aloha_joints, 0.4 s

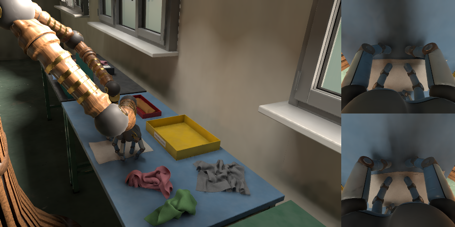R joints 49 47 -114 100 43 -80 -70, 514 -103 22, 0 0 -100, -70 71 0, 60, tips 0 -40 179, 40 0 179, 0 40 179, -40 0 179. L joints 41 64 -126 101 53 -65 -58, 514 126 22, 0 0 -100, 71 70 0, 60, tips 0 40 179, 40 0 179, 0 -40 179, -40 0 179. Torso joints 546. Base. Camera 63 -1271 808, 46 79 -40, 87 -48 6
[0.720, 1.111, -2.192, 1.768, 0.932, -1.131, -1.014, 0.31, 0.000, 0.040, 0.179, 0.040, 0.000, 0.179, 0.000, -0.040, 0.179, -0.040, 0.000, 0.179, 0.859, 0.823, -1.992, 1.752, 0.747, -1.394, -1.217, 0.31, 0.000, -0.040, 0.179, 0.040, 0.000, 0.179, 0.000, 0.040, 0.179, -0.040, 0.000, 0.179, 0.546, 0.000, 0.000, 0.000]

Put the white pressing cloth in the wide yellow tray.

[0.719, 1.109, -2.192, 1.762, 0.930, -1.128, -1.016, 0.31, 0.000, 0.040, 0.179, 0.040, 0.000, 0.179, 0.000, -0.040, 0.179, -0.040, 0.000, 0.179, 0.859, 0.822, -1.994, 1.749, 0.744, -1.390, -1.217, 0.31, 0.000, -0.040, 0.179, 0.040, 0.000, 0.179, 0.000, 0.040, 0.179, -0.040, 0.000, 0.179, 0.546, 0.000, 0.000, 0.000]
